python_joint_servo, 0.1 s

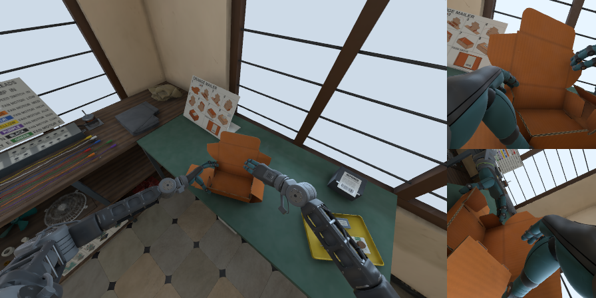R joints 50 24 -63 84 81 -29 -63, 615 65 134, 53 35 -78, -3 92 39, 96, tips 15 -9 124, 21 103 125, 4 104 125, -13 104 122. L joints -3 51 -23 101 121 -6 -24, 539 248 58, 36 -75 -55, -93 -21 -31, 96, tips 14 23 117, 21 -114 119, 10 -118 119, -13 -115 118. Torso joints 384. Base. Camera 229 35 725, 58 29 -76, 45 -89 0
right.servo_j([0.868, 0.420, -1.093, 1.469, 1.413, -0.510, -1.092])
right.gripper.move(0.096)
right.move_thumb(0.015, -0.009, 0.124)
right.move_index(0.021, 0.103, 0.125)
right.move_middle(0.004, 0.104, 0.125)
right.move_ring(-0.013, 0.104, 0.122)
left.servo_j([-0.059, 0.891, -0.393, 1.757, 2.113, -0.112, -0.417])
left.gripper.move(0.096)
left.move_thumb(0.014, 0.023, 0.117)
left.move_index(0.021, -0.114, 0.119)
left.move_middle(0.010, -0.118, 0.119)
left.move_ring(-0.013, -0.115, 0.118)
torso.move(0.384)
base.move(0.000, 0.000, 0.000)

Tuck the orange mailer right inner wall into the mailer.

right.servo_j([0.785, 0.406, -0.994, 1.407, 1.687, -0.509, -1.499])
right.move_thumb(0.015, -0.010, 0.124)
right.move_index(0.021, 0.104, 0.125)
right.move_ring(-0.013, 0.105, 0.122)
left.servo_j([-0.041, 0.905, -0.425, 1.747, 2.121, -0.114, -0.392])
left.move_thumb(0.015, 0.023, 0.117)
left.move_middle(0.004, -0.114, 0.120)
left.move_ring(-0.012, -0.110, 0.120)
